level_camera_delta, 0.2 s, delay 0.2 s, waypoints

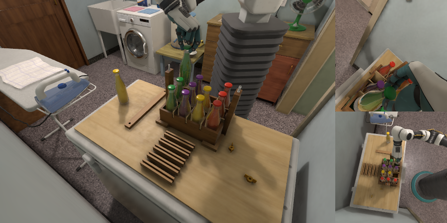R 69 263 617, 0 100 0, 91 0 -42, 18, tips 14 29 124, 24 61 126, 6 62 126, -10 43 56, -22 42 51. Base. Camera 1425, -2 70 71, 100 3 0

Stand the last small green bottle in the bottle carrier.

R500508499500500500486t502519494i498490496m500492497r500500500l501499500 B500500500
